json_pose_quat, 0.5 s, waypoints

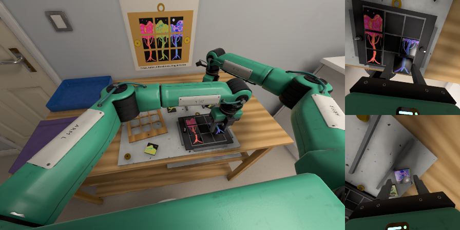R 717 -328 58, -1 2 -100, 73 -68 -2, 61. L 428 -278 77, 0 2 -100, -1 -100 -2, 49. Base. Head -10 49. Camera 133 -16 554, 65 -11 -75, -17 -99 0
{"right": {"position": [0.717, -0.328, 0.058], "rotation": [0.011, -0.917, -0.399, 0.000], "gripper": 0.061}, "left": {"position": [0.428, -0.278, 0.077], "rotation": [0.011, -1.000, 0.004, 0.002], "gripper": 0.049}, "base": [0.000, 0.000, 0.000], "head": [-0.168, 0.850]}

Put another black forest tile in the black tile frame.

{"right": {"rotation": [0.011, -0.917, -0.400, 0.000]}, "left": {"position": [0.418, -0.291, 0.065], "rotation": [0.009, -1.000, 0.004, 0.002], "gripper": 0.040}, "head": [-0.171, 0.851]}
